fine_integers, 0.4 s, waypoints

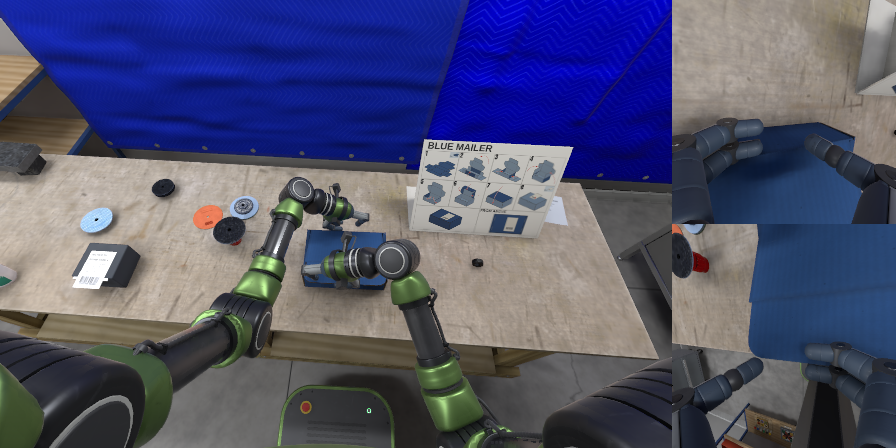R 397 44 1076, 12 35 -93, 3 -94 -35, 40, tips 0 -29 130, 12 28 131, -12 28 130. L 615 -14 983, 16 -34 -93, -7 -94 34, 40, tips 0 29 129, 12 -28 131, -12 -28 131. Base. Head 3 57. Camera 103 3 1792, 54 3 -84, 5 -100 0
39667,4420,107567,-27759,-105,-1735,3966,0,-2880,12953,1152,2819,13064,-1151,2773,13021,61545,-1428,98277,27820,-561,2452,3958,0,2865,12893,1152,-2800,13078,-1152,-2805,13063,0,0,0,499,9998

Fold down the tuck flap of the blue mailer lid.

39483,4473,105686,-27172,-877,-5773,4020,0,-2902,12960,1151,2873,13050,-1152,2869,13048,61495,-1431,98263,27822,-507,2448,3987,0,2885,12900,1151,-2843,13090,-1152,-2771,13023,0,-14,-1,504,9998
